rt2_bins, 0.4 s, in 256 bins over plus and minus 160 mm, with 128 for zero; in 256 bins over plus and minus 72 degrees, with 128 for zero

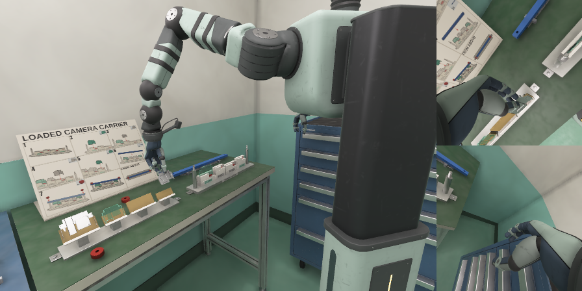R 446 -152 182, 0 0 -100, 100 0 0, 46, tips 13 10 105, 20 69 105, 5 68 105, -8 34 56. L 267 486 120, -43 -31 -85, -69 -49 53, 1, tips 12 -32 105, 20 -45 105, 6 -46 105, -8 -35 50. Base. Camera -467 443 391, 95 -20 -25, -22 -98 -4

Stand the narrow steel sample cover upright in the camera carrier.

0 128 128 128 128 128 128 110 128 128 128 128 128 128 128 128 128 128 128 128 186 91 131 139 116 127 255 128 128 128 128 128 128 128 128 128 128 128 128 128 128 128
